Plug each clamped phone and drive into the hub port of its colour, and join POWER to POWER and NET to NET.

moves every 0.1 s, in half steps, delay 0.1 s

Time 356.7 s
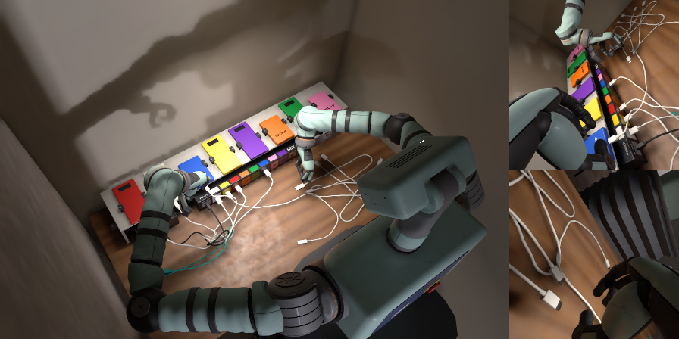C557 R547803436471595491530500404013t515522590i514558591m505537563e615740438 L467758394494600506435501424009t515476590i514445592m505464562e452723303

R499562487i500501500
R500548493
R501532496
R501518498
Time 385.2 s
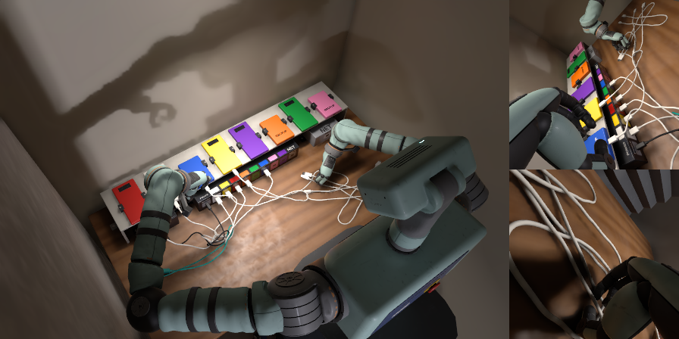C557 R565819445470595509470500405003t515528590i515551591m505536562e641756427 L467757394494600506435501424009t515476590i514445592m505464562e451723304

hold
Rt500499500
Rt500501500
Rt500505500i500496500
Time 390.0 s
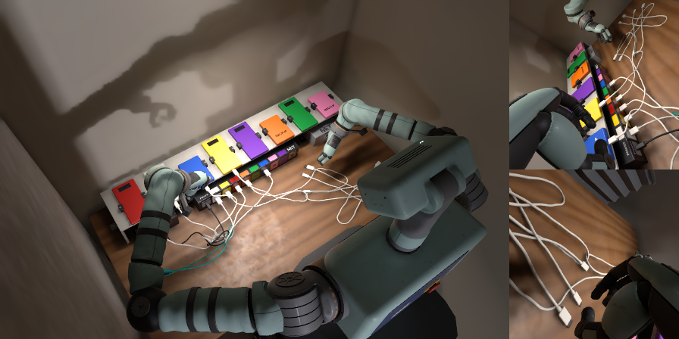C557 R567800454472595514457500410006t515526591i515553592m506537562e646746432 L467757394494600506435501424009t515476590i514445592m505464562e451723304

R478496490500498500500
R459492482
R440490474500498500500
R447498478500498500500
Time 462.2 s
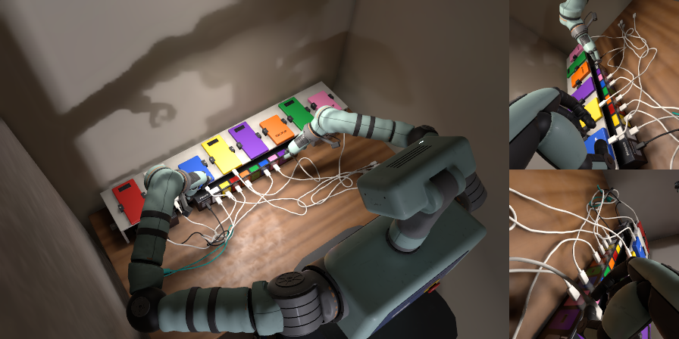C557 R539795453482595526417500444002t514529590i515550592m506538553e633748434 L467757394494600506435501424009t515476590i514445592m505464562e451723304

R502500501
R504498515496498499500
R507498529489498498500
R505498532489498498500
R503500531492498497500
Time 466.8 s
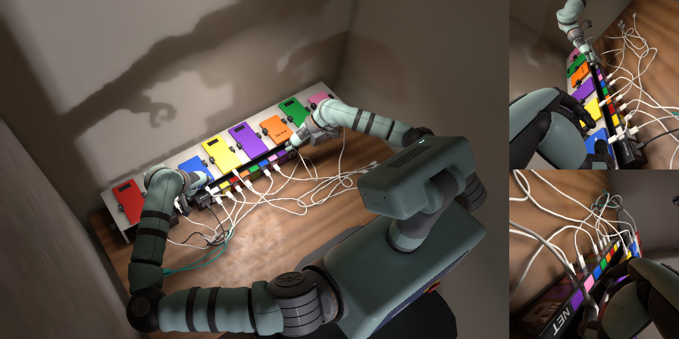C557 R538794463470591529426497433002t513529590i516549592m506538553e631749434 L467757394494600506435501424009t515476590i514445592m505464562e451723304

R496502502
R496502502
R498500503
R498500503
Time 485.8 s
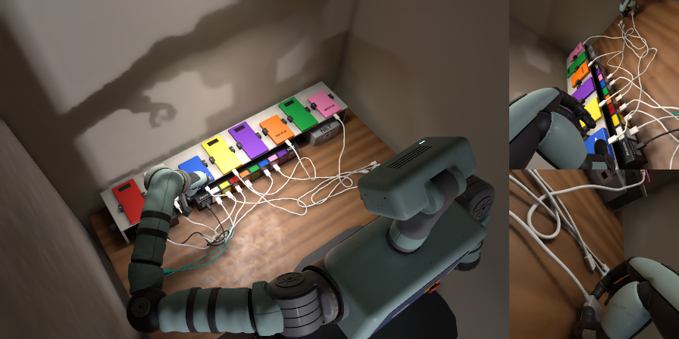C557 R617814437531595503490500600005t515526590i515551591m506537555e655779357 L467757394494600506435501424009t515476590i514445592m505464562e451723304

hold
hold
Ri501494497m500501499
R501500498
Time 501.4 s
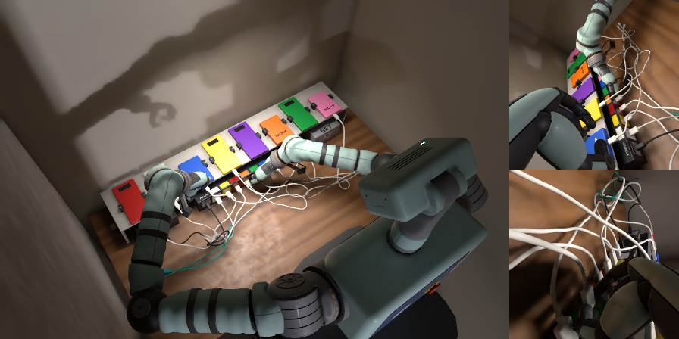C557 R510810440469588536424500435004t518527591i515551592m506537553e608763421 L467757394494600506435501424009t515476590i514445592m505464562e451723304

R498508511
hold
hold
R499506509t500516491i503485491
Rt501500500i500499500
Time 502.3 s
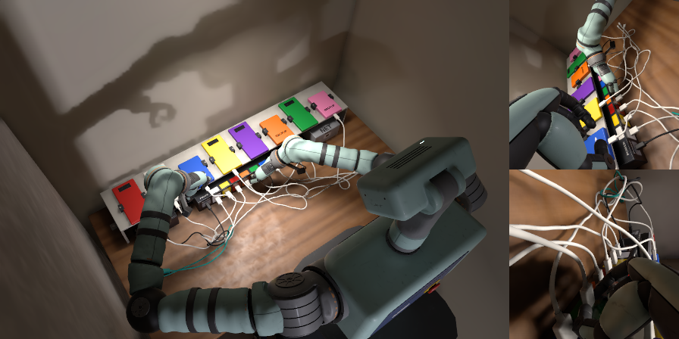C557 R510810440469588537424500435006t519526591i515552592m506537553e608763420 L467758394494600506435501424009t515476590i514445592m505464562e451723304

R519500472492514494500t500496500i500503500
R518504474492514494500t499498500m500499502
R511506483493508495500t498500500i500501499m500500505
R505508493m500500506
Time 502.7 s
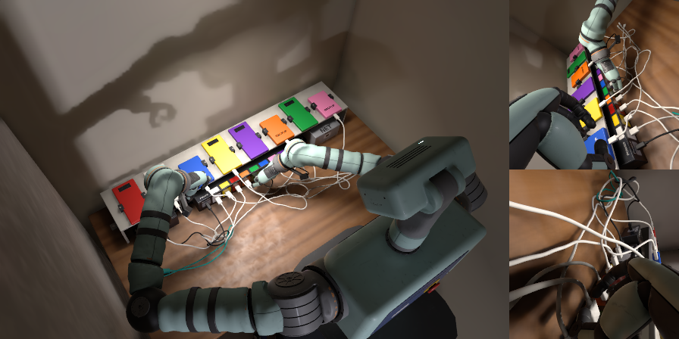C557 R513810436476591535418500443011t518522591i515555592m506537553e612765419 L467757394494600506435501424009t515476590i514445592m505464562e451723304

Rt498501500m500500505
R501504498t498501500m500500505
hold
hold
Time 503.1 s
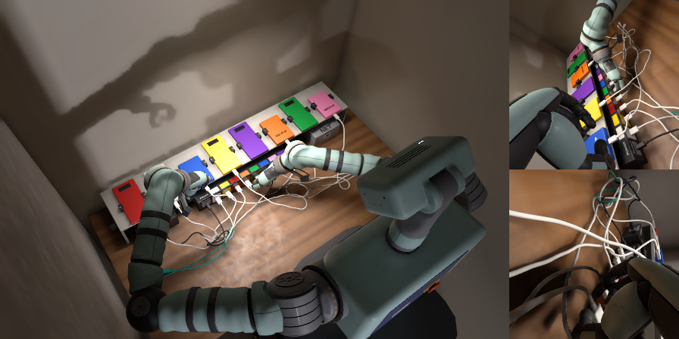C557 R514811435478592533417500444010t515523591i515555591m506537560e612765419 L467757394494600506435501424009t515476590i514445592m505464562e451723304

R498502499t500502500i500498500
R497502498t500504500i500495500
hold
Rt500502499i500495500
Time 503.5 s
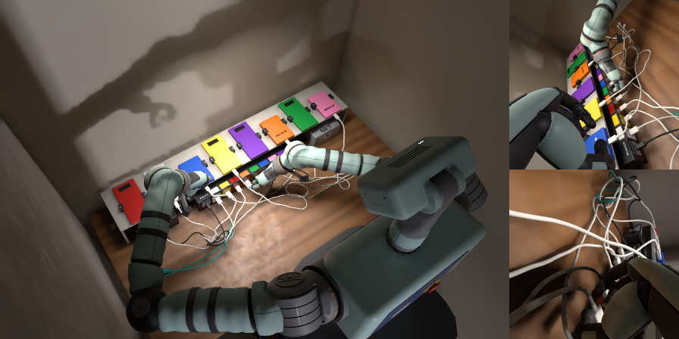C557 R513811435478592533417500444007t515525591i515553591m506537562e611765419 L467757394494600506435501424009t515476590i514445592m505464562e451723304

R503502502t500498499i501495500
R502502504i501495500
R501502506i501495500
R497500508t500504499i500497498
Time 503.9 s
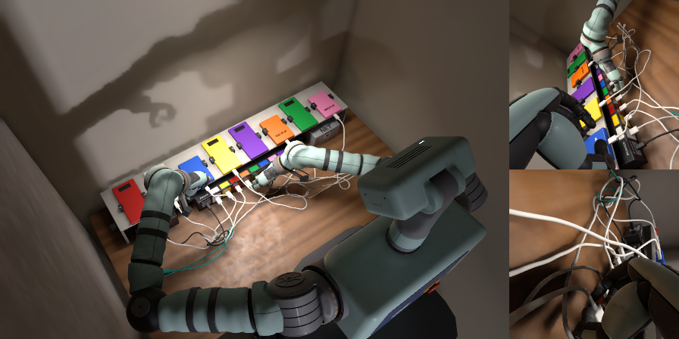C557 R513811435478592533417500444004t515525590i516547592m506537562e611765419 L467757394494600506435501424009t515476590i514445592m505464562e451723304

R496500509t500510496i501493495m500500497
R497502512t501516493i502489492
R495502514t501518491i503486491
R493500517m500500497
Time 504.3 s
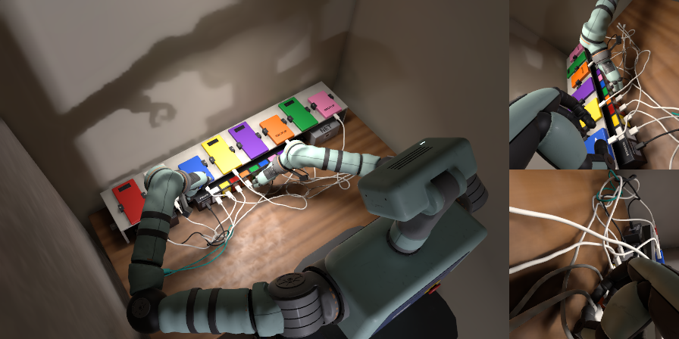C557 R513811435477592533417500444001t516527589i516545589m506537560e610765419 L467757394494600506435501424009t515476590i514445592m505464562e451723304

R492502519
R492504519t500514494i502490495m500500497
R493502517
Rm500500498
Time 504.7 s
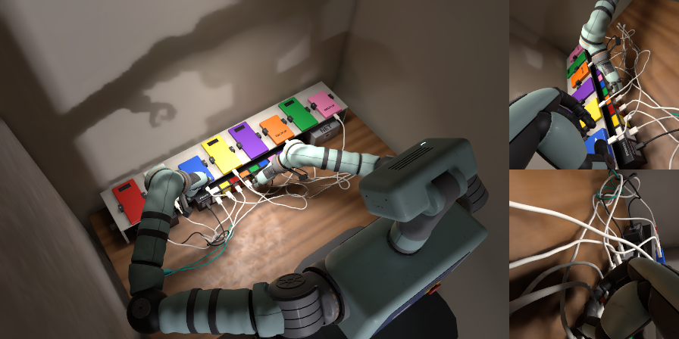C557 R513812436477592533417500444000t517531587i517541587m506537557e610764419 L467757393494600506435501424009t515476590i514445592m505464562e451723304

R492498519i502489494m500500498
R492498519t500515493i502488494m500500498
Rt501518490i503486491
R494498515t501520487i503483488m500501498
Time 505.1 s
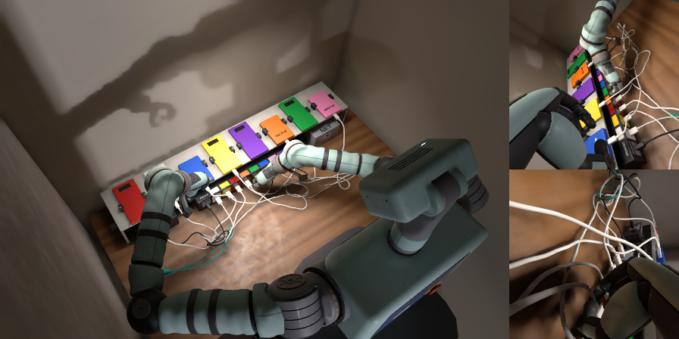C557 R512812436477591534417500444000t517531588i517542588m506537554e610764419 L467757393494600507435501424009t515476590i514445592m505464562e451723304

R495496514t502521486i504482487
R493496514
R492496516
R494496520
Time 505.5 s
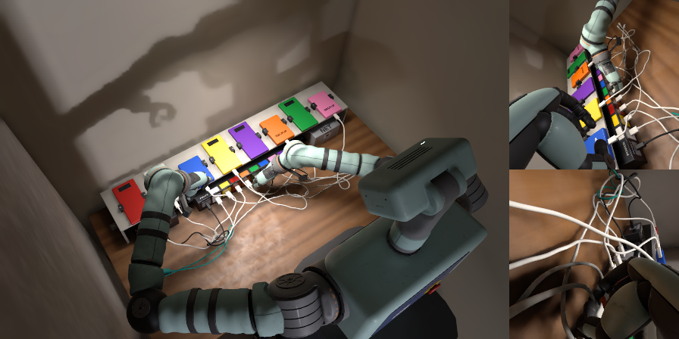C557 R512812436477591534417500444000t517531588i517542588m506538552e610765419 L467757394494600506435501424009t515476590i514445592m505464562e451723304

R495496521
R493496522
R491496520
hold
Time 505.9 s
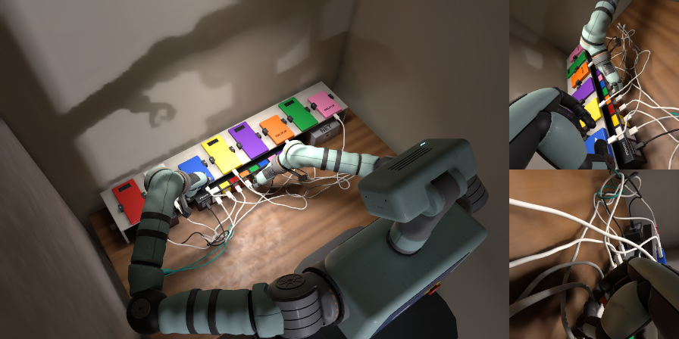C557 R512812436477591534417500444000t517532588i517542589m506538552e609764419 L467757393494600507435501424009t515476590i514445592m505464562e451723304

R493494522
hold
hold
R496494517t501519488i503484489m500500501
R499494512t499510495i501495496m500499504
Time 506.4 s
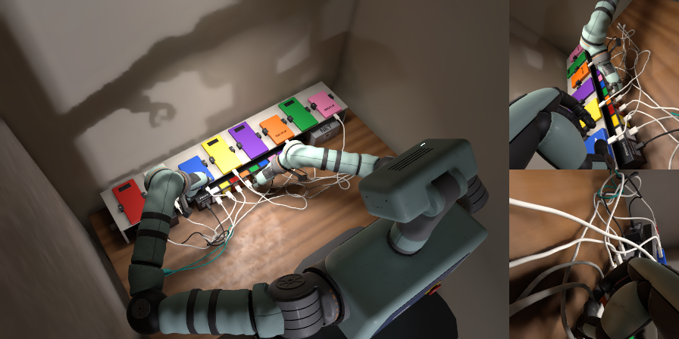C557 R512812436477591534417500444000t517532589i517542589m506538552e609764419 L467757393494600507435501424009t515476590i514445592m505464562e451723304

R502494508t498497501i498508502m499499506
R504494505t498492502i498513503m499498507
R503492502t498491502i498513503m500499506
R502488501500502500500t497491502i498512502m500500504
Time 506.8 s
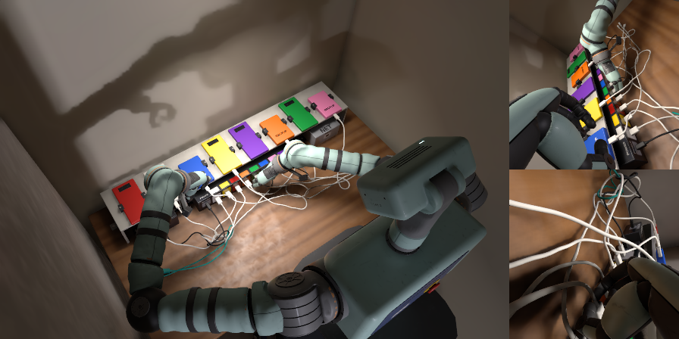C557 R513812436477591534417500444001t516529589i516549590m505536559e611765419 L467757394494600506435501424009t515476590i514445592m505464562e451723304

R505478496500508500500t497492501i498508500m500500502
R517468490498516499500t499498500i500501500
R540454488498530499500t500501500i500497500m500500501
R563448492498544499500t501503500e555524480
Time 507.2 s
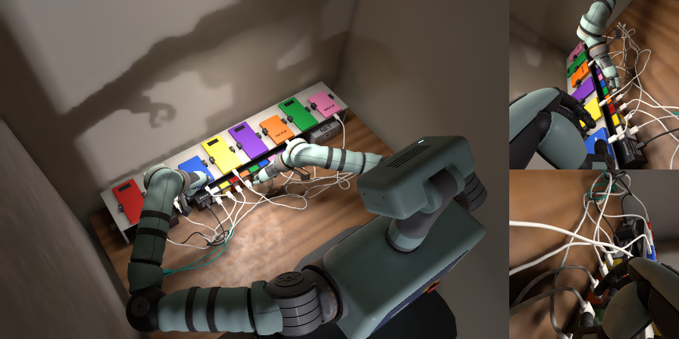C557 R515805435481592535412500452013t514521591i514558592m505536562e613765420 L467758394494600506435501424009t515476590i514445592m505464562e451723304

R580458499497552501500
R594474508497556501500i500499500
R599488514498556499500
R601498518497554498500
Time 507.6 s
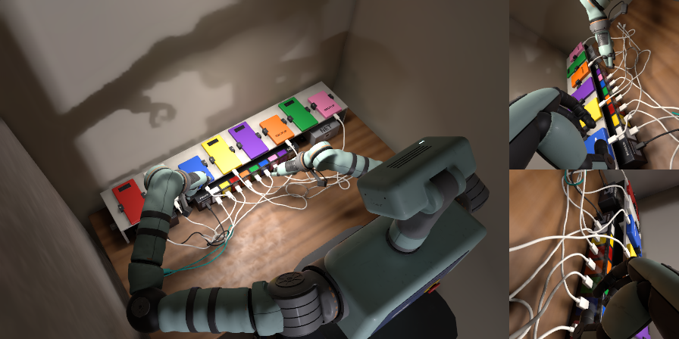C557 R534797436496592538400499490009t515524591i514555592m505536562e627771413 L467758394494600506435501424009t515476590i514445592m505464562e451723304

R603502519497554498500
R603502519498554499500
R603502519498554499500
R603504519498554499500
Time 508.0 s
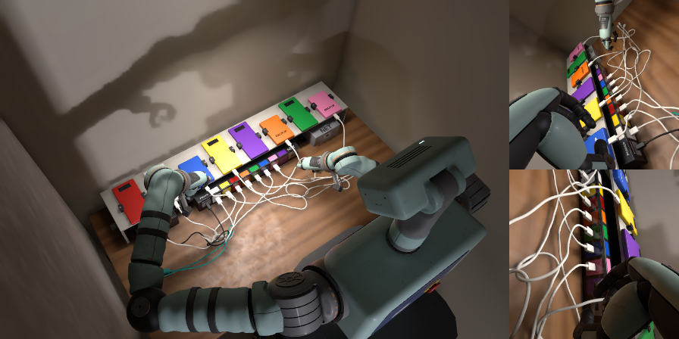C557 R557797440511593534405500531009t515524591i514555592m505536562e641775403 L467758394494600506435501424009t515476590i514445592m505464562e451723304

R603504519497554501500
R603504519497554501500
R605504521498554499500
R605506521500556500500
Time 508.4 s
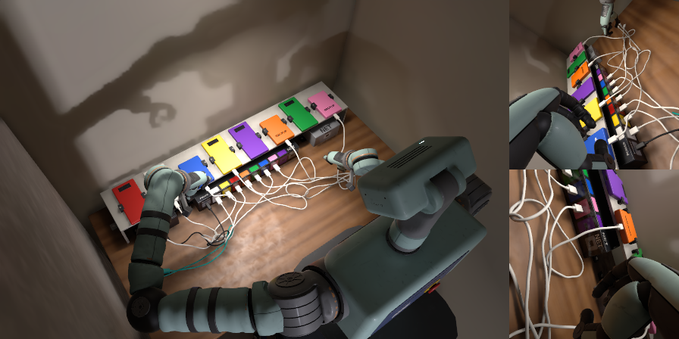C557 R580797444522594525425500566009t515524591i514555592m505536562e651777391 L467757394494600506435501424009t515476590i514445592m505464562e451723304

R600506520500556500500
R594508518498556499500
R580512514497556501500
R564516510499552502500
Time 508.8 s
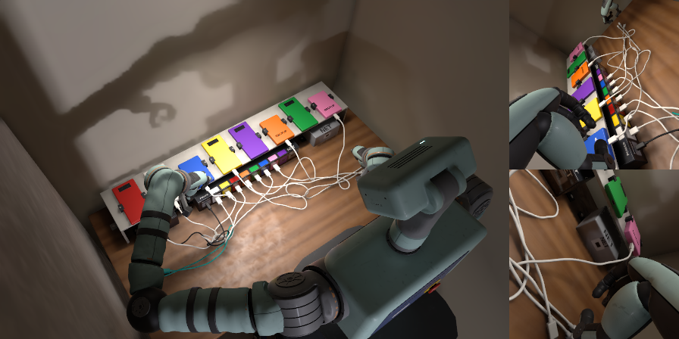C557 R601797448529595513459500591009t515524591i514555592m505536562e654779379 L467757394494600506435501424009t515476590i514445592m505464562e451723304

R538516504500538500500
R516514501501524498500
R504508501501512498500
hold
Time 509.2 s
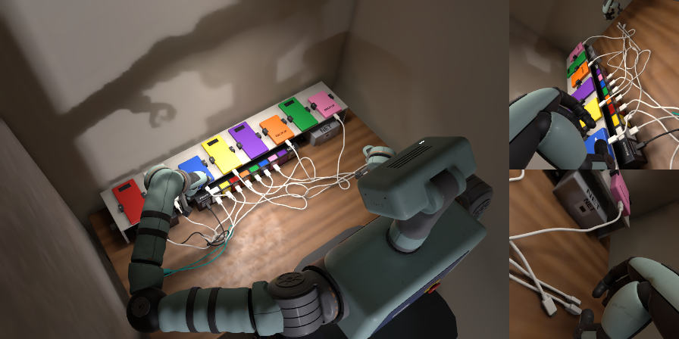C557 R609800449530595505484500599009t515524591i514555592m505536562e648782374 L467757394494600506435501424009t515476590i514445592m505464562e451723304

hold
R498524499498500506500
R496546499497500512500
R496552499498500513500
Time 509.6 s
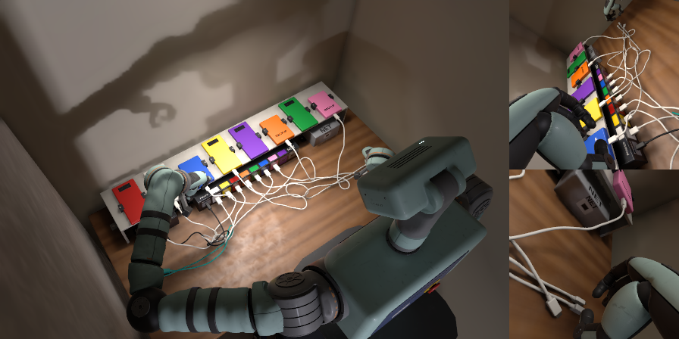C557 R608803449528596504484500599009t515524591i514555592m505536562e648782373 L467757394494600506435501424009t515476590i514445592m505464562e451723304

R497552501499500512500
R498550499499498509500e523492499
R498542499498498506500e519494501
R501530498499500504500e509496501
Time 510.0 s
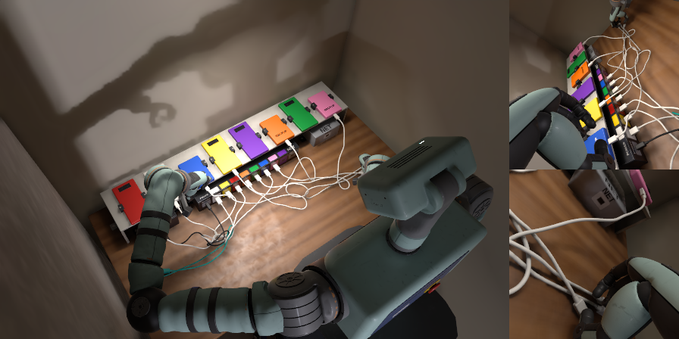C557 R607814449521598503484500599009t515524591i514555592m505536562e653780372 L467757394494600506435501424009t515476590i514445592m505464562e451723304

R501520498
R500512500
R500508500
hold
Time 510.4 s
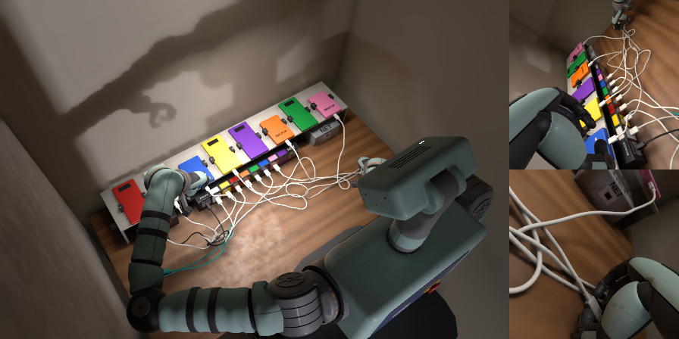C557 R607818449519598503484500599009t515524591i514555592m505536562e654780372 L467757394494600506435501424009t515476590i514445592m505464562e451723304

R501504498
hold
hold
Rt500504500i501495500
hold
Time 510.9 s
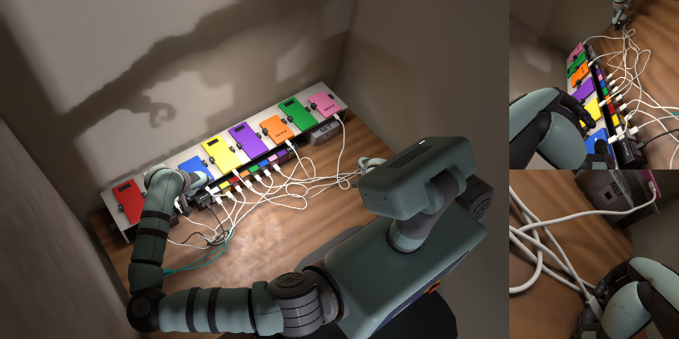C557 R607818449519598503484500599009t515524591i514555591m505536562e654780372 L467757394494600506435501424009t515476590i514445592m505464562e451723304

hold
Ri500495500
Rt500502499i500495500
Rt500499499i500498499
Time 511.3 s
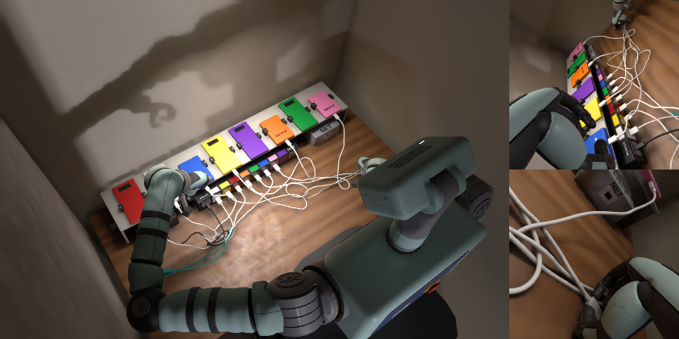C557 R607818449519598503484500599003t515527591i515551592m505536562e654780372 L467757394494600506435501424009t515476590i514445592m505464562e451723304

Rt501506496i502493496m500500498
Rt501511494i502488494m500500497
Rt501513494i502488494
Rm500500497
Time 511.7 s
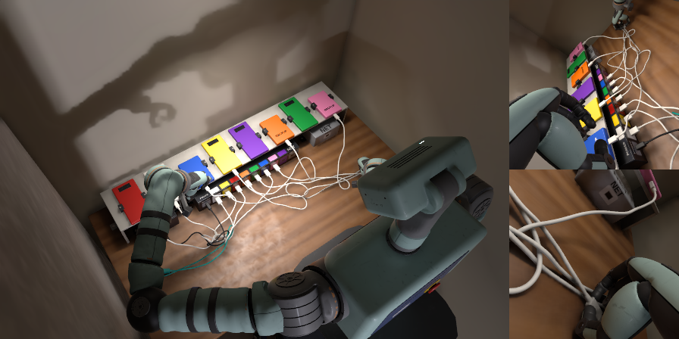C557 R607818449519598503484500599002t515528590i515549591m505536560e654780372 L467757394494600506435501424009t515476590i514445592m505464562e451723304

R502504497i503488493m500500497
R506504492t502512494i501487493
R509504487m500500497
R511502481
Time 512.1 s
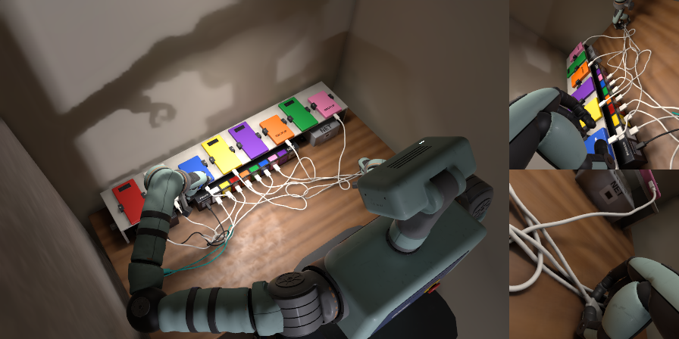C557 R607818448519598503484500599002t514528590i515549592m505536557e655780371 L467757394494600506435501424009t515476590i514445592m505464562e451723304

R512500479
R512496482t502513493m500500498
R509488487
R505474493
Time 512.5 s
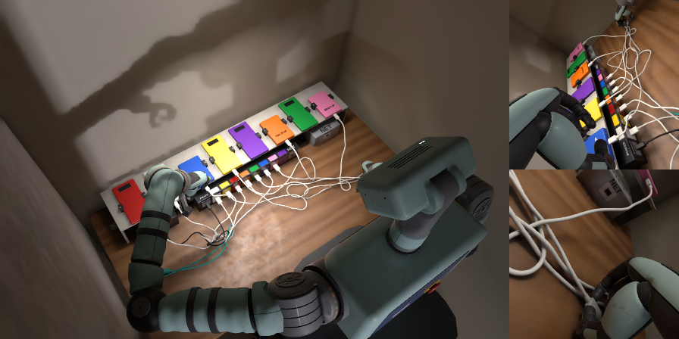C557 R610817444519598503484500599002t514528590i515549592m505536555e657779367 L467757394494600506435501424009t515476590i514445592m505464562e451723304

R501474498t502514493m500501499
R500488500
hold
hold
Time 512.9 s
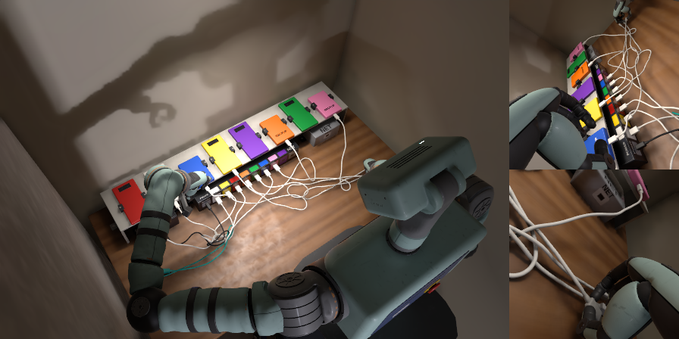C557 R610813444519598503484500599002t514528590i515549592m505537553e656779367 L467757394494600506435501424009t515476590i514445592m505464562e451723304

hold
hold
hold
hold
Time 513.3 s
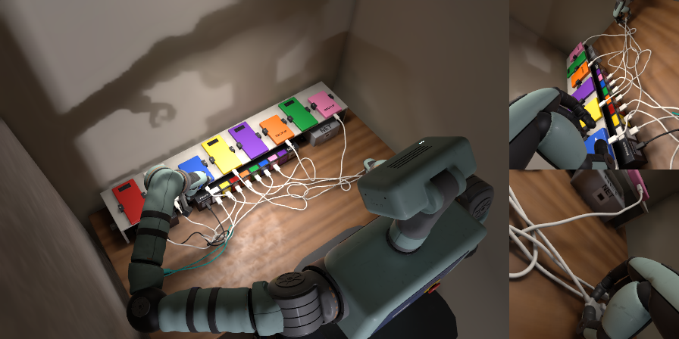C557 R610813444519598503484500599002t514528591i515549592m505537553e656779367 L467757394494600506435501424009t515476590i514445592m505464562e451723304

R500486500500492500500
R497468501501482498500
R485454504501464498500e534484535
R474446509499448497500e545474558
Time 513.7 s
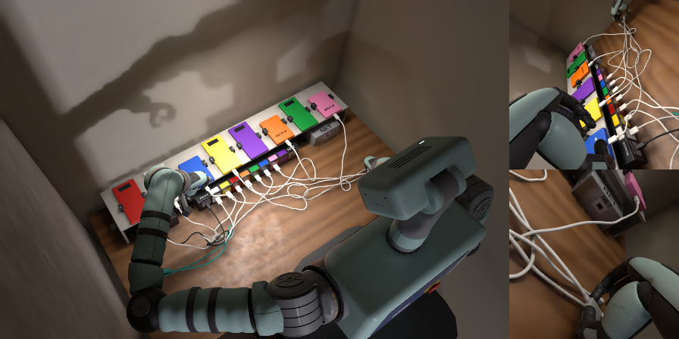C557 R609808444520598506474500597002t514528591i515549592m505537553e658778368 L467757394494600506435501424009t515476590i514445592m505464562e451723304

R464456514499440497500e541468567
R454470517501438498500e535464572
R450482517504436498500e529464575
R447488517503436499500
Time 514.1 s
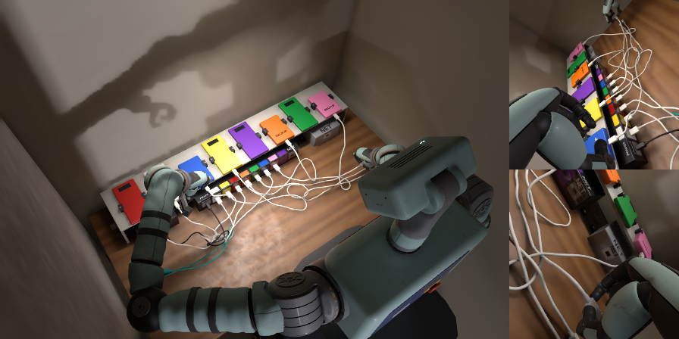C557 R600799448518597515434500575002t514528591i515549592m505537553e667772382 L467757394494600506435501424009t515476590i514445592m505464562e451723304

R446492519501436498500
R447492522503436499500
R448492520503434499500
R446490519502434501500e484464569
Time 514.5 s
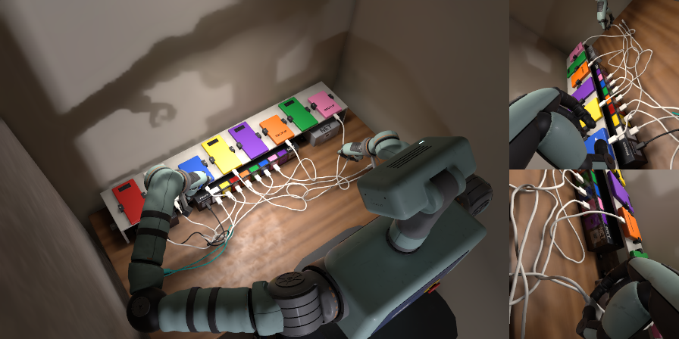C557 R588797453510597524406501535002t514528591i515549592m505537553e669764399 L467757394494600506435501424009t515476590i514445592m505464562e451723304

R446490519503436502500
R447492522503436502500
R445494528502436501500
R446496533503438502500e436488558
